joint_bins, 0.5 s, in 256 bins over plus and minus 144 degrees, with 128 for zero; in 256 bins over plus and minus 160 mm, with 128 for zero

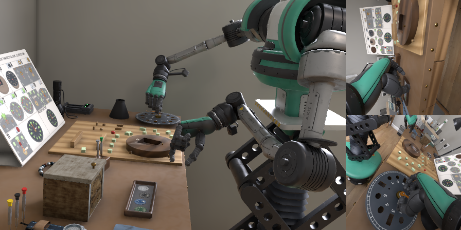R joints 46 82 -70 77 132 -66 -107, 371 -463 816, 1 1 -100, 15 99 1, 12, tips 18 28 106, 17 66 108, 6 44 74, -10 40 66, -22 39 59. L joints 11 24 -72 124 -43 -99 22, 304 63 831, 32 63 -71, -89 46 1, 17, tips 15 -24 124, 15 -69 126, 7 -43 74, -10 -40 66, -21 -39 60. Torso joints 291. Base. Camera 386 1011 1206, -5 -97 -26, -99 3 10

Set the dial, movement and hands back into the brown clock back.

128 128 128 128 128 128 128 21 128 132 128 129 124 128 128 128 128 128 128 128 128 128 128 128 128 128 128 128 128 128 47 128 128 128 128 128 128 128 128 128 128 128 128 128 128 128 128 128 128 128
